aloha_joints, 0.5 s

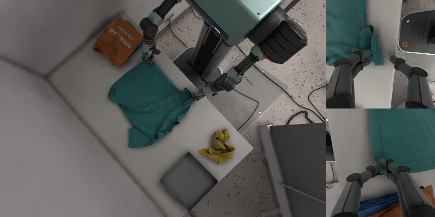R joints -33 -2 101 18 -52 -13, 270 -177 41, 29 27 -92, 95 1 31, 0, tips 0 -9 146, 12 3 148, -12 3 146. L joints -45 -3 99 25 -33 -24, 198 152 28, 39 -24 -89, -91 0 -41, 43, tips 0 29 145, 12 -30 147, -12 -31 147. Torso joints 941. Base. Camera 496 179 1322, -7 -7 -99, -74 67 0
[-0.777, -0.051, 1.720, 0.442, -0.580, -0.422, 0.34, 0.000, 0.029, 0.145, 0.012, -0.030, 0.147, -0.012, -0.031, 0.147, -0.577, -0.035, 1.757, 0.312, -0.901, -0.235, 0.00, 0.000, -0.009, 0.146, 0.012, 0.003, 0.148, -0.012, 0.003, 0.146, 0.941, 0.000, 0.000, 0.000]

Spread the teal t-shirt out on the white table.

[-0.820, -0.038, 1.828, 0.431, -0.654, -0.466, 0.38, 0.000, 0.033, 0.147, 0.012, -0.031, 0.147, -0.012, -0.031, 0.147, -0.577, -0.035, 1.757, 0.312, -0.901, -0.235, 0.00, 0.000, 0.007, 0.138, 0.012, -0.011, 0.141, -0.012, -0.006, 0.142, 0.941, 0.000, 0.000, 0.000]
